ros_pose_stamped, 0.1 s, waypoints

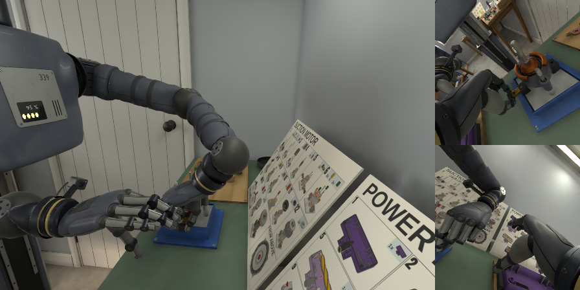R 414 -125 126, 76 11 -64, 65 -3 76, 96, tips 15 -12 123, 21 106 124, 4 106 125, -13 107 122, -28 104 102. L 422 -6 52, -7 0 -100, 99 -12 -7, 3, tips 19 -33 124, 19 -58 126, 7 -45 62, -10 -43 56, -22 -42 51. Base. Camera 561 -421 372, -12 95 -28, 99 12 -1
right_pose: {position: {x: 0.4137, y: -0.1248, z: 0.1259}, orientation: {x: 0.634, y: 0.647, z: 0.337, w: 0.256}}
right_gripper: {position: 0.0960}
right_thumb: {thumb_x: 0.0150, thumb_y: -0.0121, thumb_z: 0.1231}
right_index: {index_x: 0.0211, index_y: 0.1057, index_z: 0.1242}
right_middle: {middle_x: 0.0040, middle_y: 0.1064, middle_z: 0.1253}
right_ring: {ring_x: -0.0125, ring_y: 0.1067, ring_z: 0.1216}
right_little: {little_x: -0.0282, little_y: 0.1044, little_z: 0.1022}
left_pose: {position: {x: 0.4223, y: -0.0061, z: 0.0519}, orientation: {x: -0.749, y: -0.662, z: 0.024, w: 0.022}}
left_gripper: {position: 0.0034}
left_thumb: {thumb_x: 0.0185, thumb_y: -0.0333, thumb_z: 0.1242}
left_index: {index_x: 0.0186, index_y: -0.0582, index_z: 0.1256}
left_middle: {middle_x: 0.0066, middle_y: -0.0451, middle_z: 0.0624}
left_ring: {ring_x: -0.0100, ring_y: -0.0426, ring_z: 0.0558}
left_little: {little_x: -0.0220, little_y: -0.0421, little_z: 0.0507}
base: {forward: 0.0000, left: 0.0000, turn_left: 0.000}

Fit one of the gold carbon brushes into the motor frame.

right_pose: {position: {x: 0.4136, y: -0.1243, z: 0.1260}, orientation: {x: 0.634, y: 0.647, z: 0.336, w: 0.257}}
right_thumb: {thumb_x: 0.0149, thumb_y: -0.0120, thumb_z: 0.1231}
right_index: {index_x: 0.0211, index_y: 0.1056, index_z: 0.1243}
right_middle: {middle_x: 0.0039, middle_y: 0.1063, middle_z: 0.1253}
right_ring: {ring_x: -0.0126, ring_y: 0.1067, ring_z: 0.1216}
right_little: {little_x: -0.0282, little_y: 0.1043, little_z: 0.1022}
left_pose: {position: {x: 0.4226, y: 0.0150, z: 0.0526}, orientation: {x: -0.749, y: -0.662, z: 0.024, w: 0.022}}
left_gripper: {position: 0.0000}
left_thumb: {thumb_x: 0.0208, thumb_y: -0.0547, thumb_z: 0.1159}
left_index: {index_x: 0.0197, index_y: -0.0372, index_z: 0.1166}
left_ring: {ring_x: -0.0101, ring_y: -0.0429, ring_z: 0.0558}
left_little: {little_x: -0.0210, little_y: -0.0407, little_z: 0.0517}
base: {forward: 0.0000, left: 0.0000, turn_left: -0.001}
